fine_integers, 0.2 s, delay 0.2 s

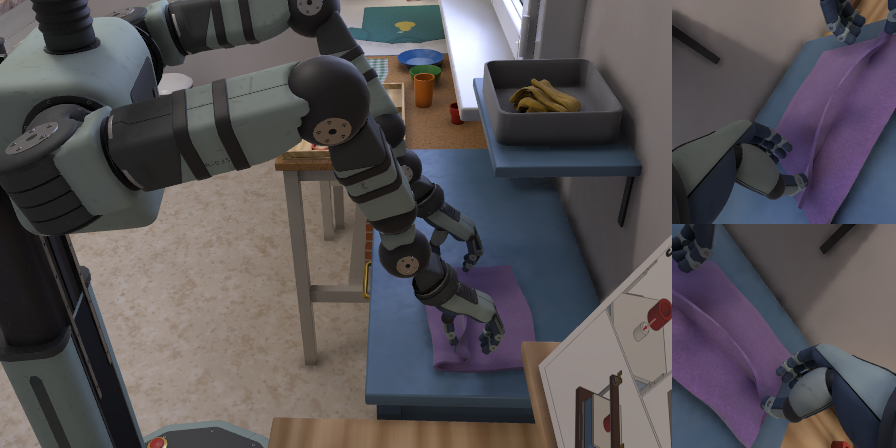R 557 -137 824, 1 -1 -100, 99 -10 1, 31, tips 12 17 104, 17 61 105, 3 61 105, -10 60 103. L 577 54 819, -1 0 -100, -95 30 1, 33, tips 13 -15 104, 18 -61 105, 4 -61 105, -10 -61 102. Base. Camera 337 -849 1537, 3 83 -56, 100 -8 -6
55684,-13663,82427,23242,20964,62,3119,1248,1701,10448,1721,6071,10524,323,6088,10537,-1043,6040,10257,57707,5433,81865,18546,-25331,-101,3275,1263,-1547,10436,1761,-6070,10537,360,-6094,10525,-1005,-6062,10181,0,0,0

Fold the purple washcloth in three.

61995,-14106,82679,23093,21163,37,3071,1249,1803,10446,1747,6100,10494,324,6096,10534,-1076,6015,10243,63913,4650,81717,18661,-25249,-93,3061,1254,-1748,10469,1747,-6134,10514,344,-6123,10489,-1002,-6069,10177,-1,8,0
